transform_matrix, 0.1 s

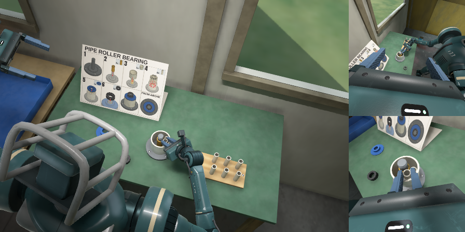R 463 -146 105, 51 65 -56, 79 -61 0, 20. L 369 264 563, 15 -90 -40, -99 -13 -8, 110. Base. Camera -162 -266 1262, 55 9 -83, 26 -96 7
right matrix: 0.341 0.790 0.509 0.463 0.447 -0.613 0.652 -0.146 0.827 0.005 -0.562 0.105; gripper: 0.020
left matrix: -0.018 -0.989 0.146 0.369 -0.406 -0.126 -0.905 0.264 0.914 -0.076 -0.399 0.563; gripper: 0.110
base: 0.000 0.000 0.000

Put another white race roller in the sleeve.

right matrix: 0.293 0.850 0.438 0.472 0.480 -0.527 0.701 -0.148 0.827 0.005 -0.562 0.106; gripper: 0.014
left matrix: -0.018 -0.989 0.146 0.370 -0.406 -0.126 -0.905 0.264 0.914 -0.076 -0.399 0.563
